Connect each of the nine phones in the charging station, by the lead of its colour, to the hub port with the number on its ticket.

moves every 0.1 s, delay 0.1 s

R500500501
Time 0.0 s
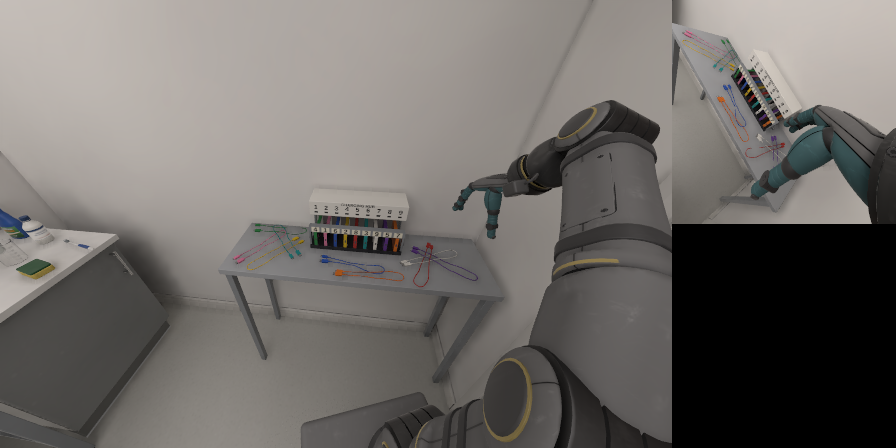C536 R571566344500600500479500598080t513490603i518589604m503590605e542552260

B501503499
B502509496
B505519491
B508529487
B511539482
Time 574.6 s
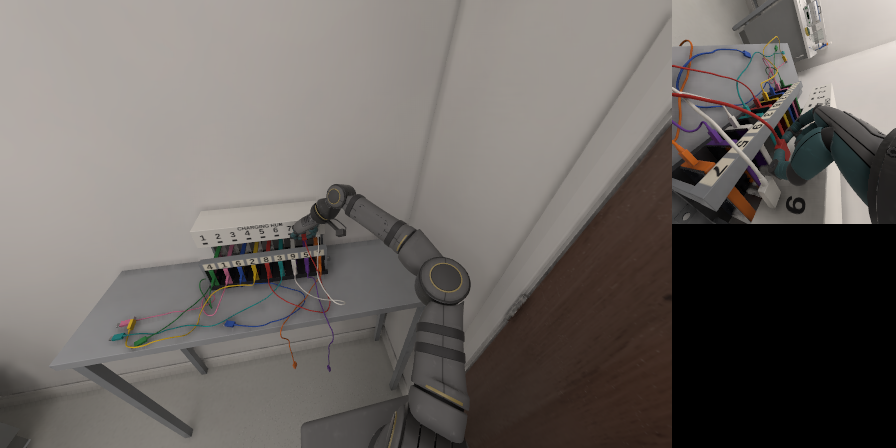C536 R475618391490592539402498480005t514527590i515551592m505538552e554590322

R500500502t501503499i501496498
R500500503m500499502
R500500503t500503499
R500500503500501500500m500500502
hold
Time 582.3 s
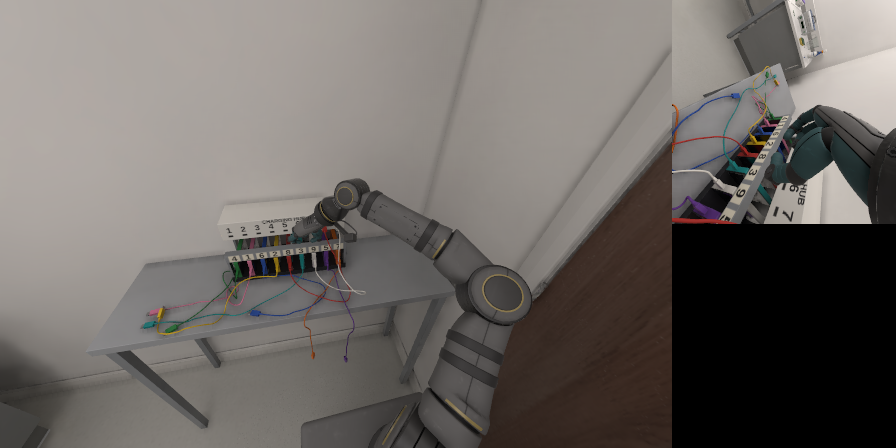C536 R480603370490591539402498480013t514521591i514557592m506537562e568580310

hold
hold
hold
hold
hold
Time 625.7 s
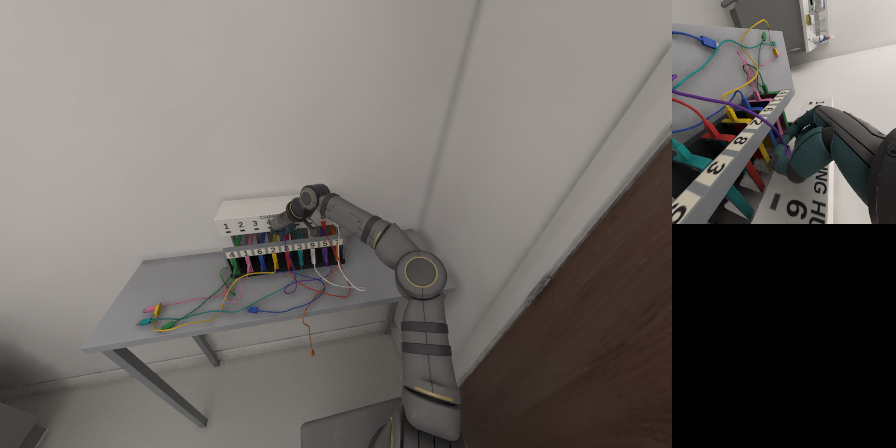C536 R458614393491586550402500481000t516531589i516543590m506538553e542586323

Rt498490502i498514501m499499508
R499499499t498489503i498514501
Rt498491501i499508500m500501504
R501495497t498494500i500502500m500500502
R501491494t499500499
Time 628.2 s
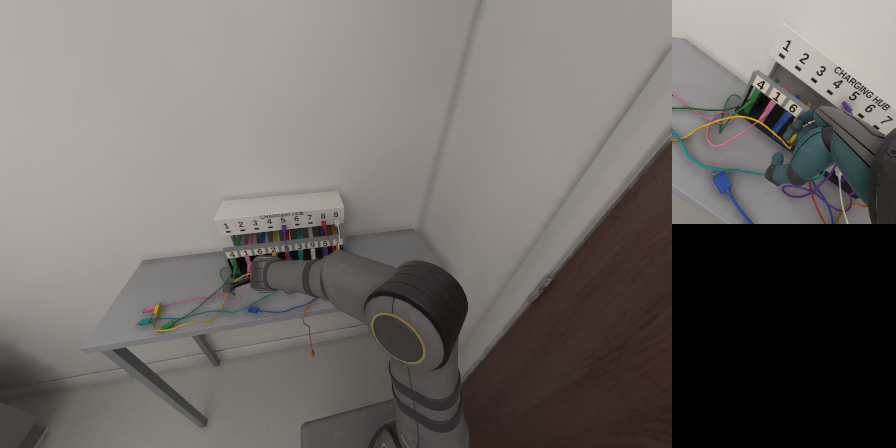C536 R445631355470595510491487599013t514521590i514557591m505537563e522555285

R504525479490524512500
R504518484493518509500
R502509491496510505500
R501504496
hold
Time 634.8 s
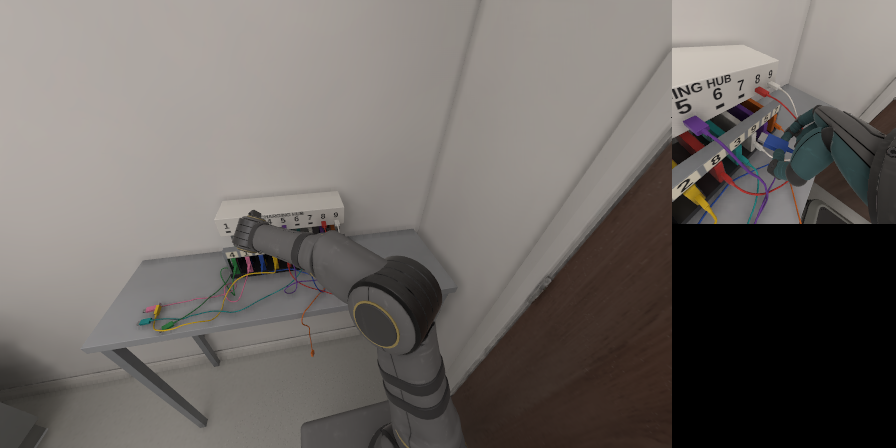C536 R474611375483586548595503530005t515526590i515549592m505538553e517560293

R496505534501512501500t502514494i503487492
R494507533501508501500t502514493e483527530
R494508530501506501500
R496507524
R497505517501502500500
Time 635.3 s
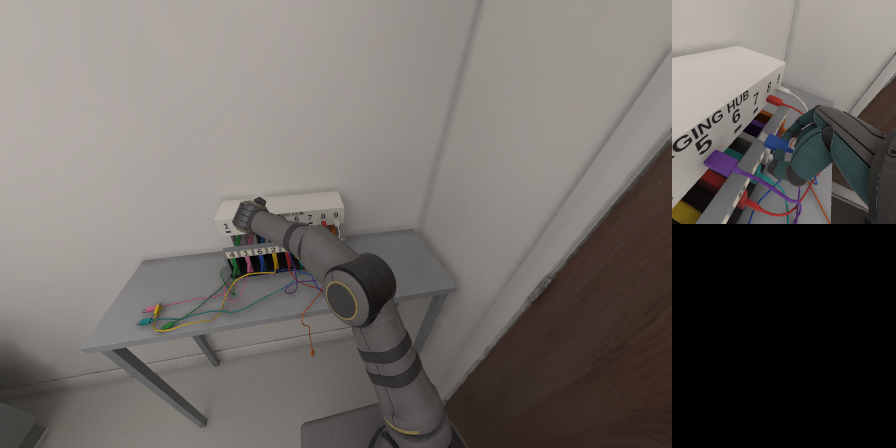C536 R472614389488586550599504516005t515526590i515549592m505538553e509571306

hold
R500500504t501510495i502490494
Rt501506497i501493496
hold
hold
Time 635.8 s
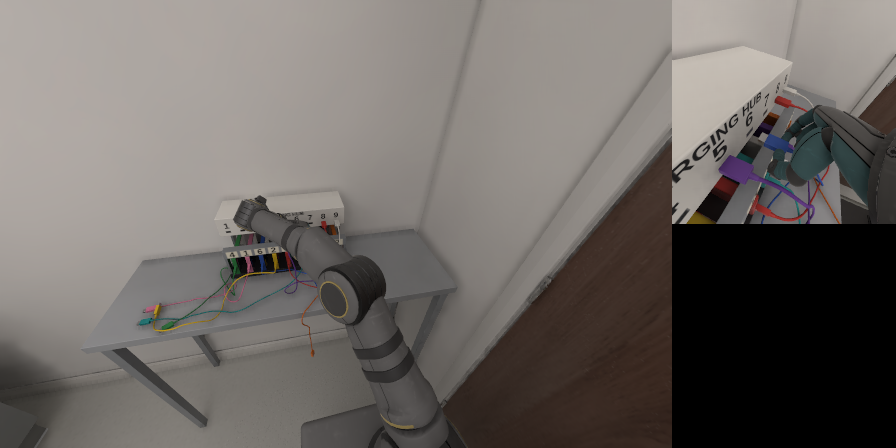C536 R471614391489585551599503515005t515526590i515549592m505538553e508574307

hold
hold
R500499502498501501500
R500499504497501501500
R500499507496501500500
R500499508496500500500
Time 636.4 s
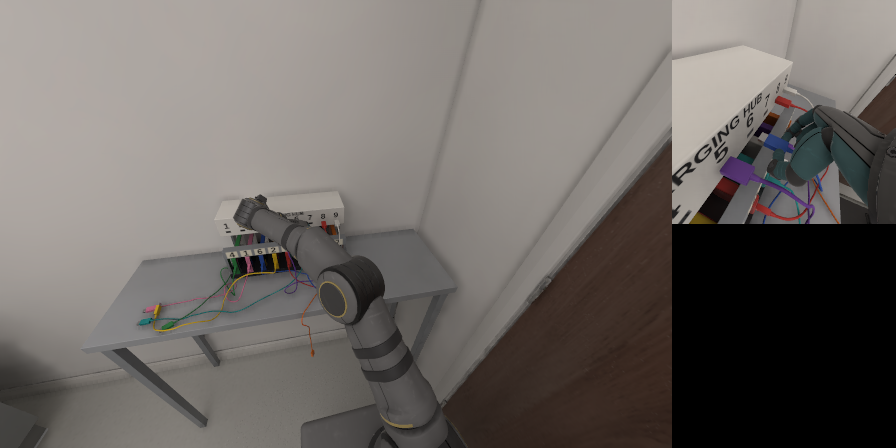C536 R471614392489586549599504515005t515526590i515549592m505538553e506576309

R500499508496501500500
R500499506496501500500
R500499504
hold
hold
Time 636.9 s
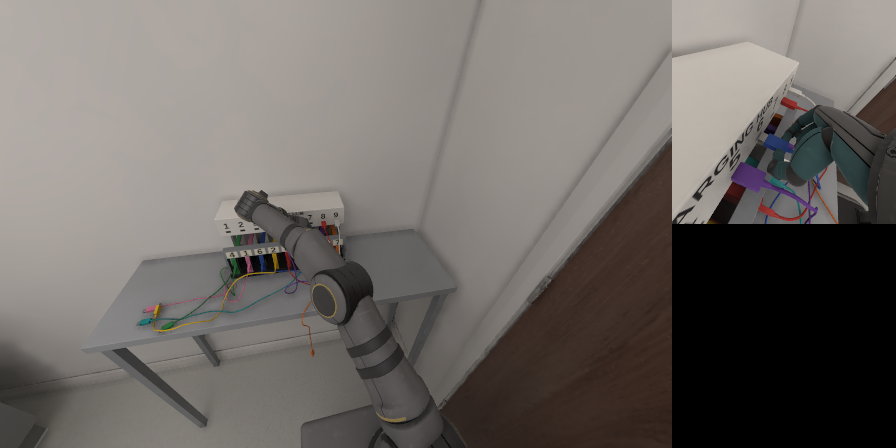C536 R471614394490589544599505513005t515526590i515549592m505538553e503581311

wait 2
R501500500500499500500t500506498i501494497
Rt500505498i501495497
R501499501500498500500t500504499
R500499503i501496498
R500499504m500500501
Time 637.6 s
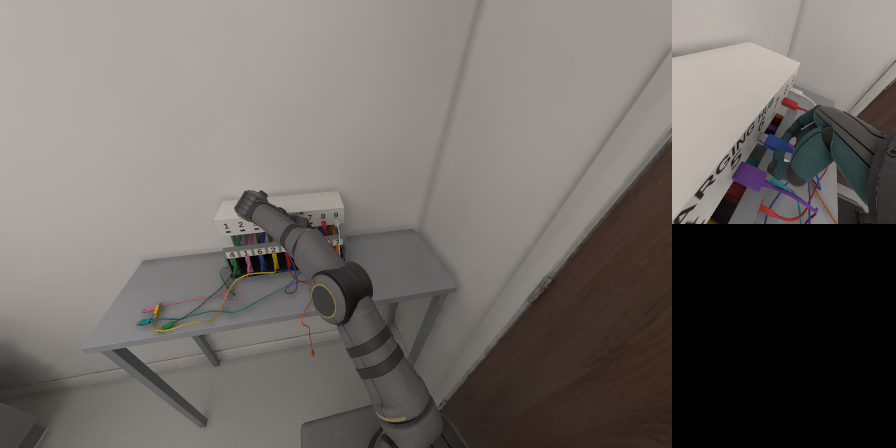C536 R470614395489589544599505515005t515525590i515549592m505538553e504581311

hold
Rm500499502
R501500502
Rt501505498i501495497
Ri501494497m500501499
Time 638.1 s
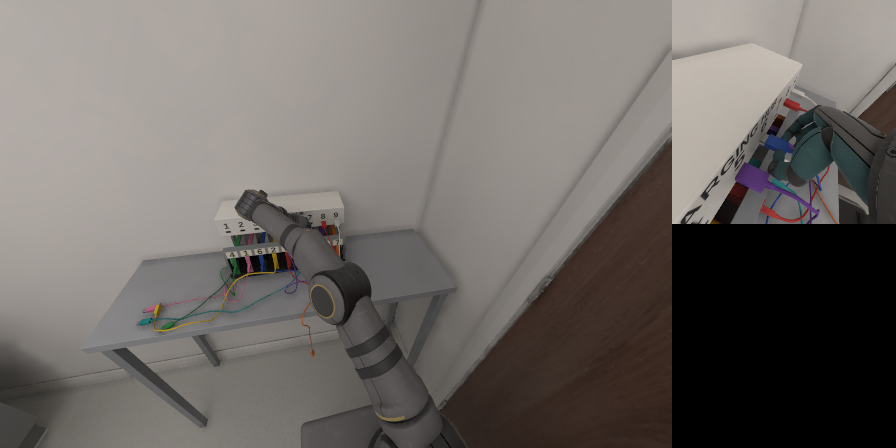C536 R470614396489589544599505515005t514526590i515550592m505537555e503582312

Rt502506498
Ri501493497
Rt501507498m500500499
hold
hold
R501500502t503513494i503487492m500500501
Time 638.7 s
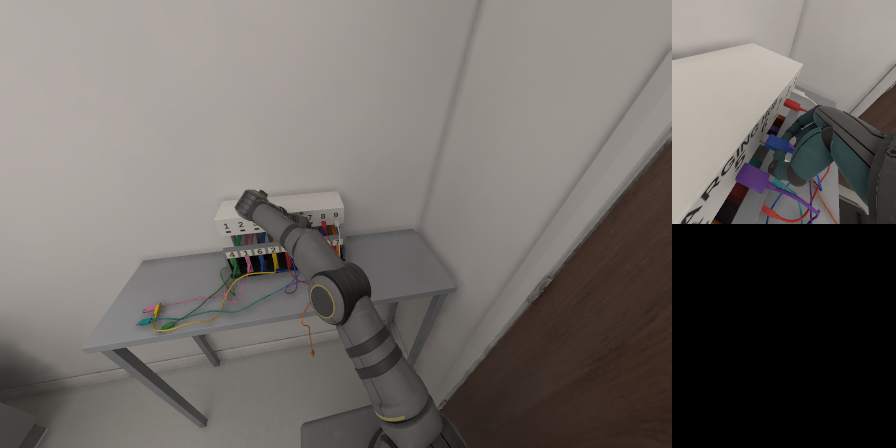C536 R470614396489589544599505515005t514526590i515550592m505538553e503582312

R501500503t504522487i505479485
R500500504t505527481i506475478
R500500505i507475478
R500500505t506528481m500500499
R501500506
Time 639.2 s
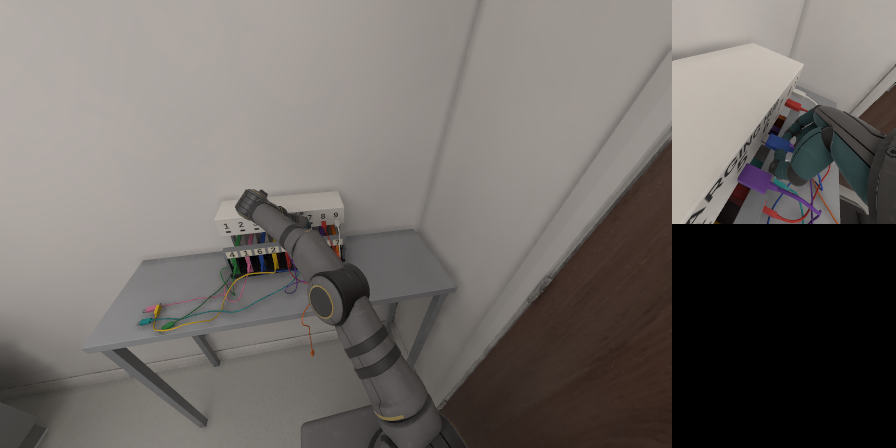C536 R470614396489589544599505515003t513527590i515549591m505538554e502583313

R500500507t506527481
R500500508
R500501509
R500501509
R500501510
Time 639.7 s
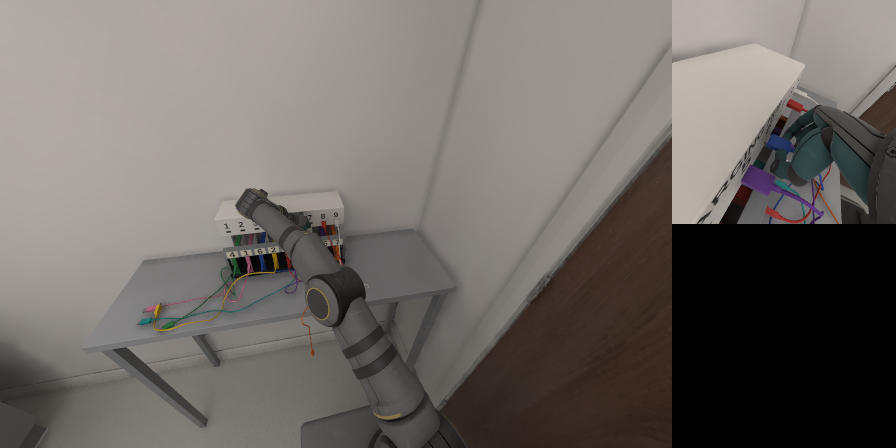C536 R470614398489589544599505515003t512528590i515549591m505538553e500587314

R500501509
hold
hold
hold
hold
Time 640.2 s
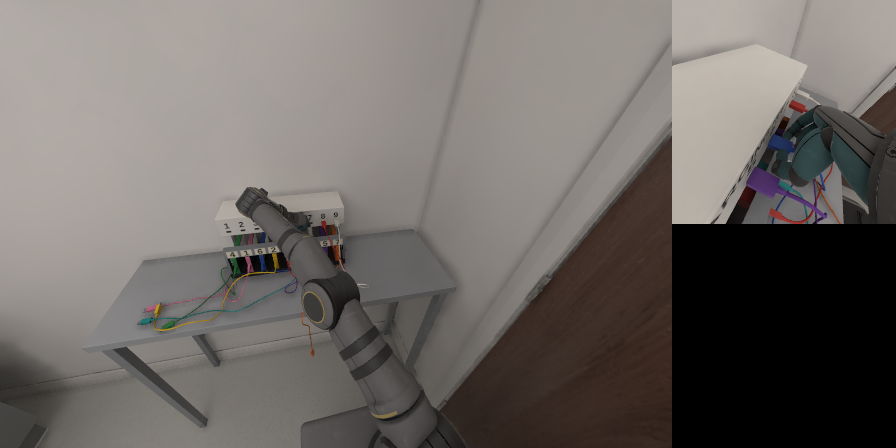C536 R469614399489589544599505515003t511528590i515550592m505538553e499589315

hold
Rt504515492i503485491
R501501504500500500500t499500500i500499500
R501501503t500499500i500501500
R501501500t501498500i500501500
R502501499t502498500i500501500
R501500499t502497500i500502500
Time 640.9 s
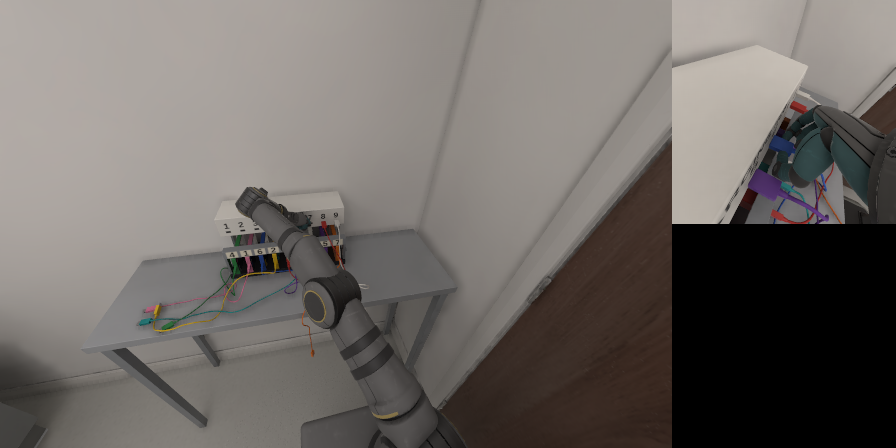C536 R470614398489589544599505515006t510526589i515552592m505538553e500587313

R501497498t502491500i499509499m500499503
R501493496t503490501i499508499m500499506
R502487491499500500500t504489501i499505499m500498506
R502480484499499499500t504490502m500500505
R503477473497498497500t502495501m500500504
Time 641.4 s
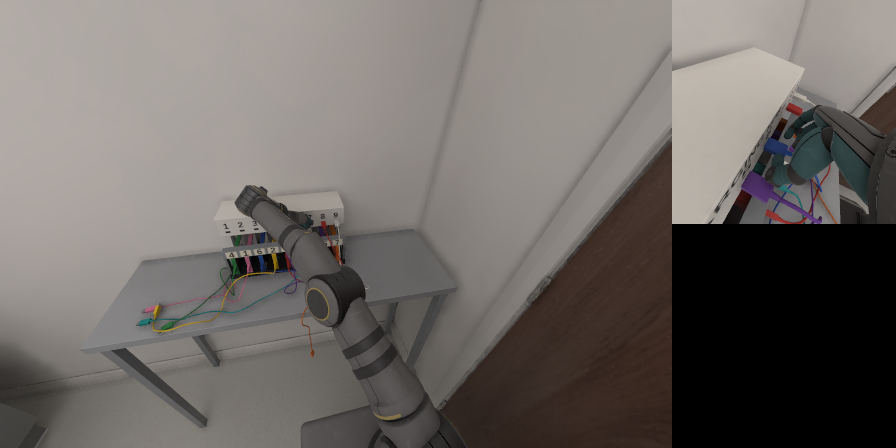C536 R470610395489589543599505515019t514516590i514559591m505536559e502583312

R505475462495496495500t500502500
R506475448492494493500t499504500
R506478440490492491500t499504500
R506487438488491489500
R505497440486489487500e516476474
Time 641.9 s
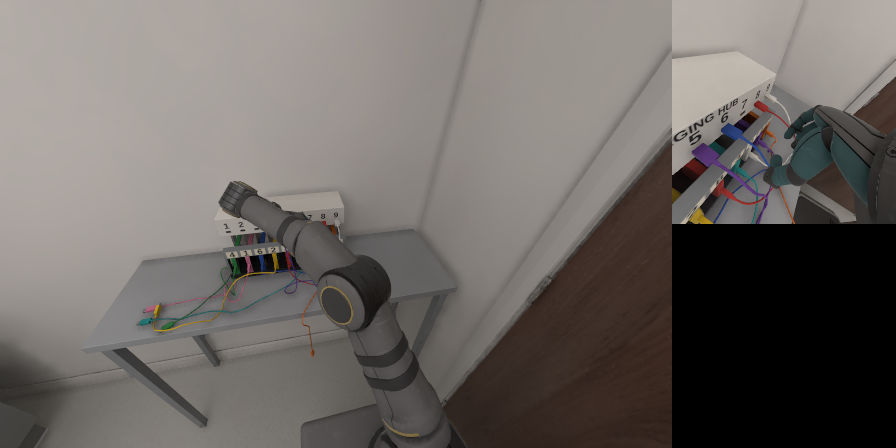C536 R472601374495594533597496525016t514519591i514559591m505536562e510566300

R504510446484488485500e512484481
R503520451483486484500
R502528454482486483500
R501531456481485482500
R501533458481486482500
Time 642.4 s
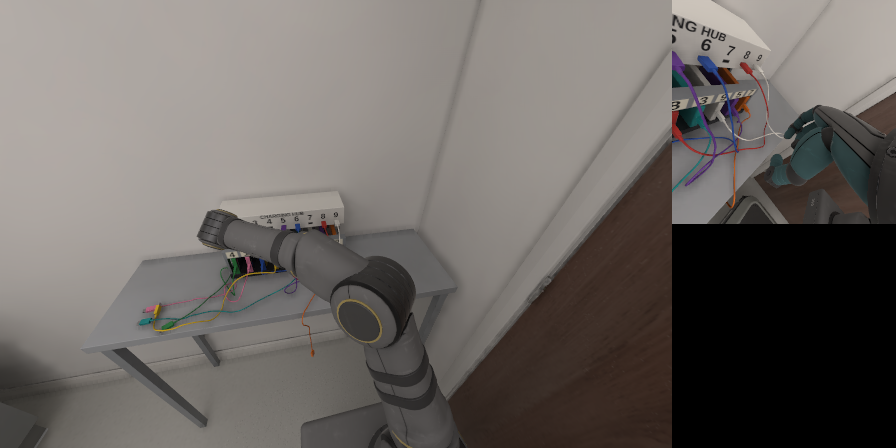C536 R474610351515598510587482546016t514519591i514559591m505536562e513561293

R501535461481485482500
R501538467481485482500
R500541473480485482500
R499544479480485481500
R499546481480484481500
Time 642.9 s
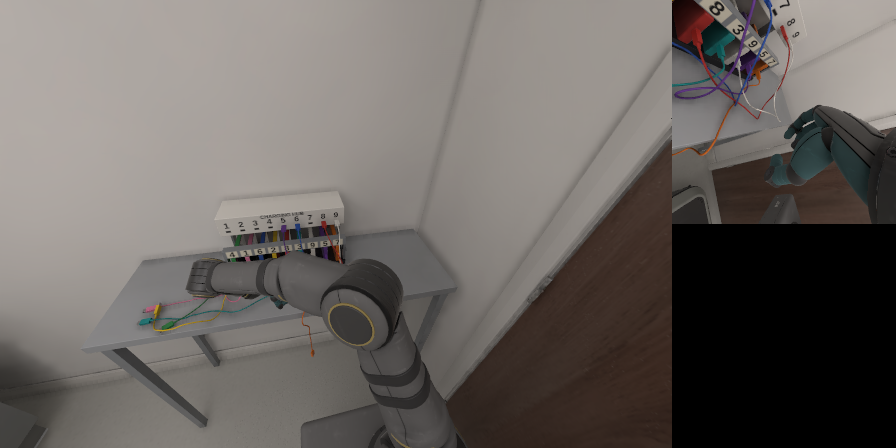C536 R475627335543590489567477571016t514519591i514559591m505536562e508564295

R499547483480483481500
R499547483480484482500e475522510
R499550484481485482500e471524505
R500553486482485483500e470527504
R502559490484486485500e471534509
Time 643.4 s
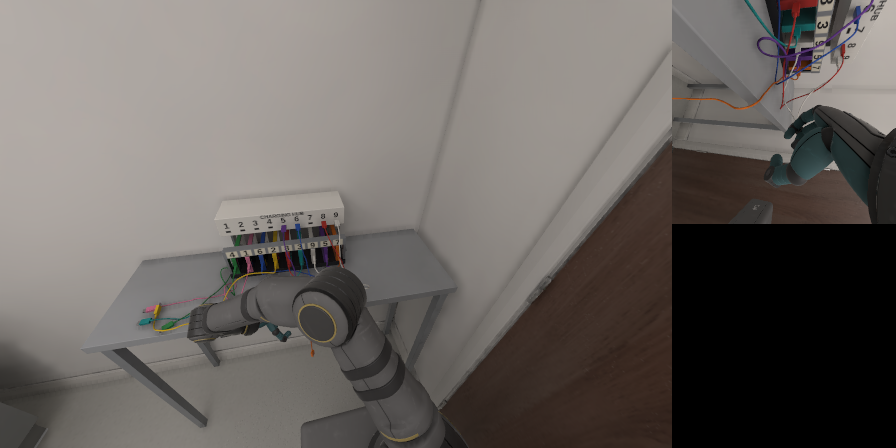C536 R475648328570568479541485590016t514519591i514559591m505536562e497574299

R504563494485488487500
R505564497487490488500
R504560498489491490500
R504548499492493493500
R503534499494495495500
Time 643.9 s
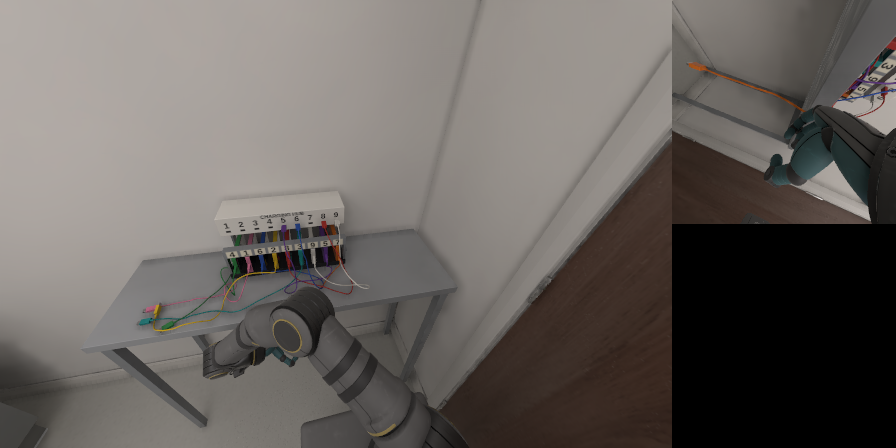C536 R477674325584550480525497597016t514519591i514559591m505536562e486592303

R502517500
R501507500
hold
hold
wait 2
R501503500e501504502
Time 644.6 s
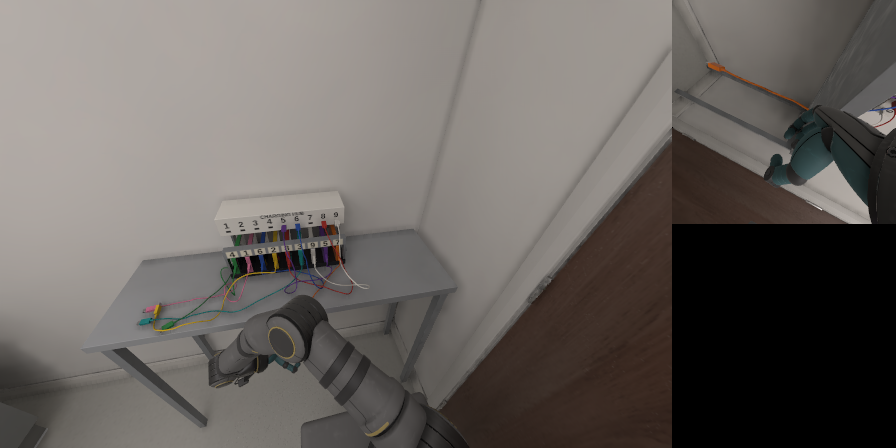C536 R477678325586547480523499597016t514519591i514559591m505536562e485595303

R501509500e501510502
R501517500e501518501
R500524501e500525500
R500531501e499530500
R501531501e499530500
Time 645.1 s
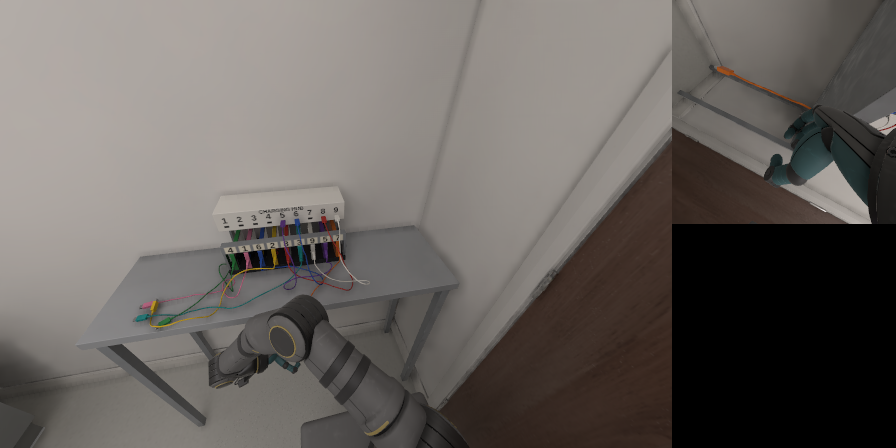C536 R477679325586547480523499597016t514519591i514559591m505536562e485596304

R501530500e499529500
R501527500e500526500
R501524500e500524500
R500523501e500523500
R501521501e501522500
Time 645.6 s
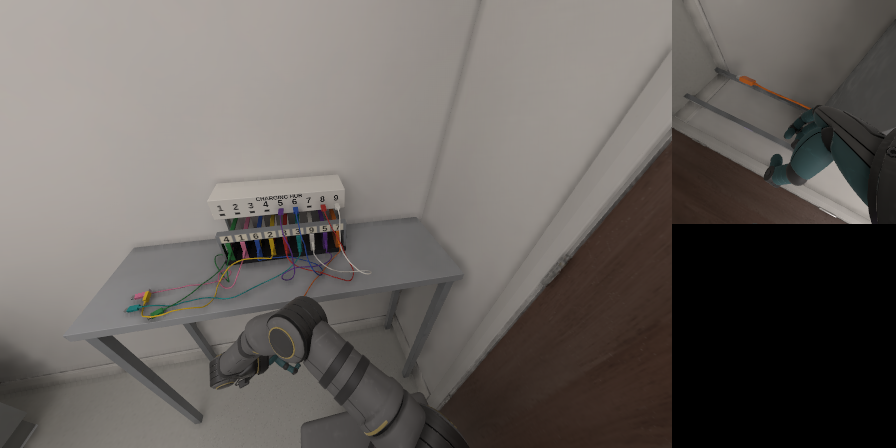C536 R477680325586547480523499597016t514519591i514559591m505536562e484597304

R500523500e501524500
R501524500e501525500
R500526500e500526500
R501524501e500524500
R501520500e501521500
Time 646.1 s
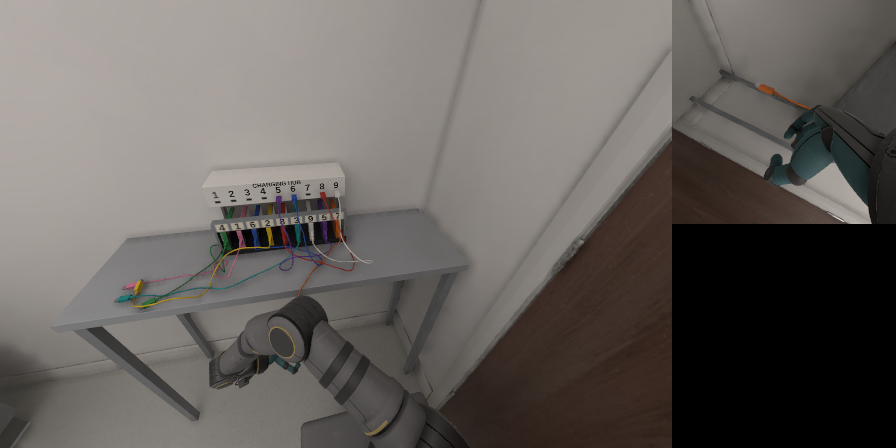C536 R477680325586547480523499597016t514519591i514559591m505536562e484597304

R501514500e502516500
hold
hold
hold
hold
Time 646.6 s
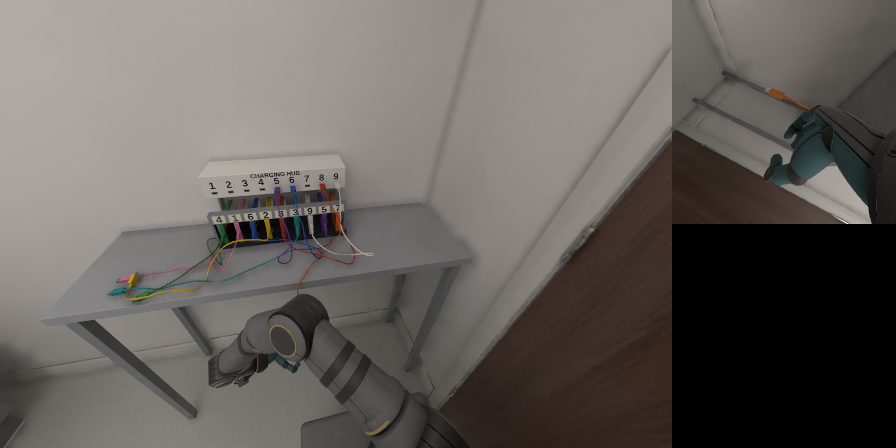C536 R477678325586547480523499597016t514519591i514559591m505536562e485596304

hold
R498500507
R496500514501501500500
R491500527501503500500
R489500536502505500500
R487502543502505500500
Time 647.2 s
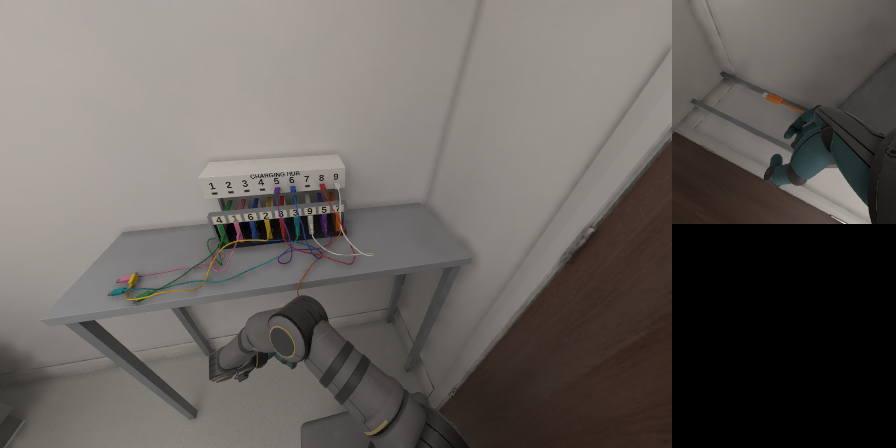C536 R475678331586547479525498597016t514519591i514559591m505536562e484600305

R490505545502505500500
R497511540502505500500
R506517534501505500500
R510519524501504500500
R511516516
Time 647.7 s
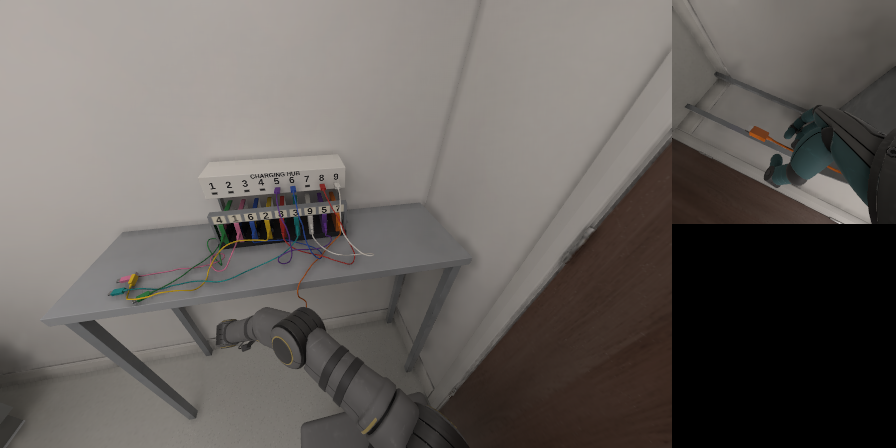C536 R473682348584547472533496594016t514519591i514559591m505536562e484614308

R507509508
R504504503
hold
hold
hold
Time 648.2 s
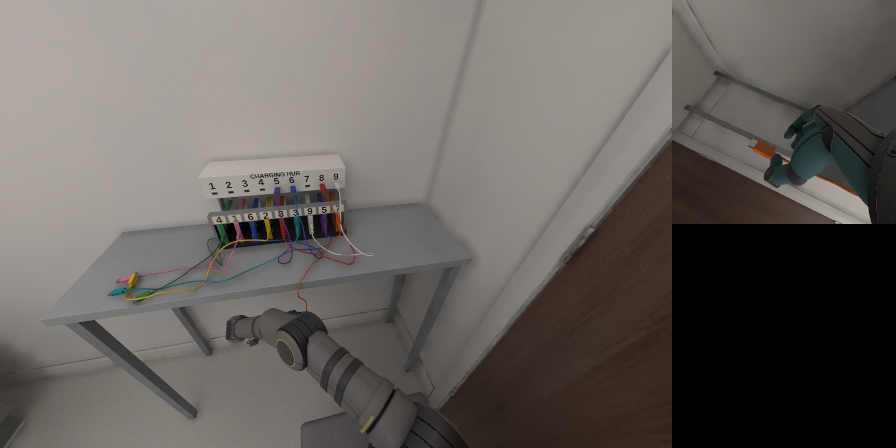C536 R475686351583547472534496594016t514519591i514559591m505536562e484616308

R503501499t500501500i500498501
R507504498t500502499i500498499
R511506497t501511496i502489496m500500499
R513508496t500502500i500498500m500500501
R513507496t500508498i501492498m500500499
R511506496t500497502i499504502m500500501
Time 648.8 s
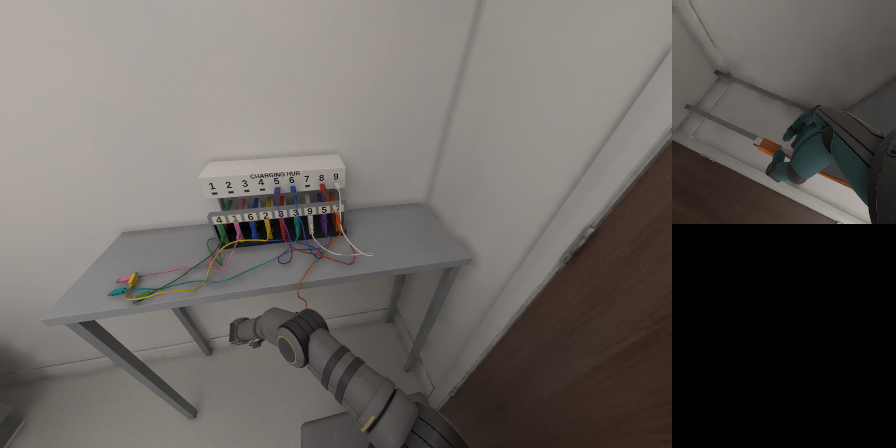C536 R478688350583547472534496594007t514525589i515553590m505536562e485614309

R507503497
hold
R501500500
hold
hold
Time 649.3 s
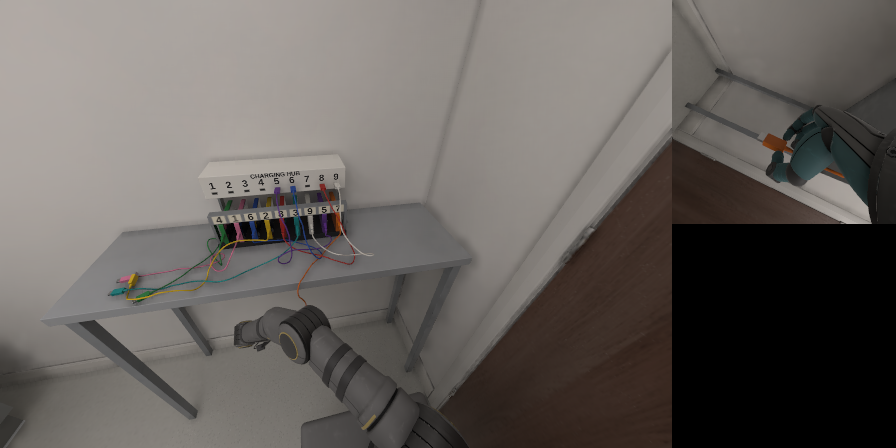C536 R481690349583548472534496594011t514523591i514556591m505536562e486613310

hold
hold
R502501500
R503502500
hold
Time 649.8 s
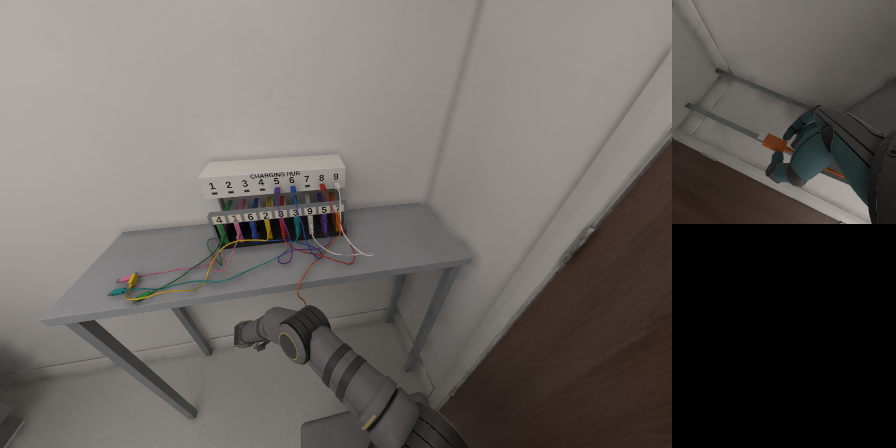C536 R481690349583548472534496594011t515523591i514556591m505536562e486613310

R502501501
hold
hold
hold
Rt500503500i500498500
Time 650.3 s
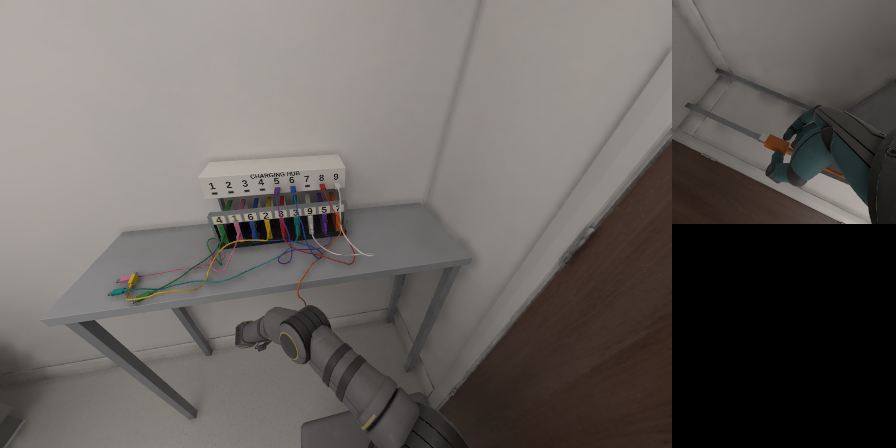C536 R481690349583547472534496594011t515523591i514556591m505536562e486614310

Rt500505500i500496501
hold
Ri501495500
Rt500500499
Rt500501498i501496497m500500499
